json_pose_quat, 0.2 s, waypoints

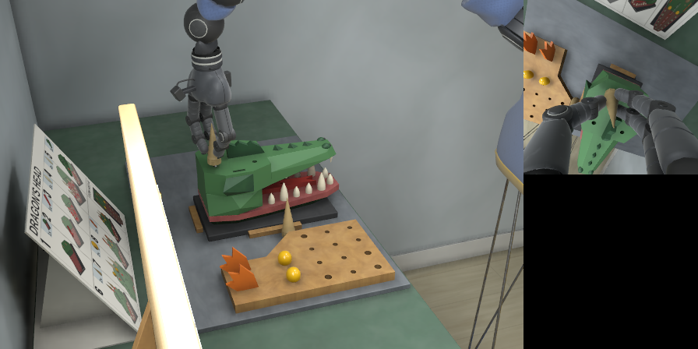R 828 -108 213, 0 -3 -100, 48 -88 3, 11, tips 0 -18 176, 15 15 177, -15 15 178. Base. Camera 870 1090 809, -10 -87 -49, -99 13 -3
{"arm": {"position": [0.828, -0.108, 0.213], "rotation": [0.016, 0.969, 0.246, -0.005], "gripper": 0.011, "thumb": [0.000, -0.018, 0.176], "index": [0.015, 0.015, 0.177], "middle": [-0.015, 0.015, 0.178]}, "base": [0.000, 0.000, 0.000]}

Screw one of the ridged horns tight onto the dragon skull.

{"arm": {"position": [0.828, -0.109, 0.209], "gripper": 0.000, "thumb": [0.000, -0.008, 0.172], "index": [0.015, 0.008, 0.175], "middle": [-0.015, 0.008, 0.175]}}
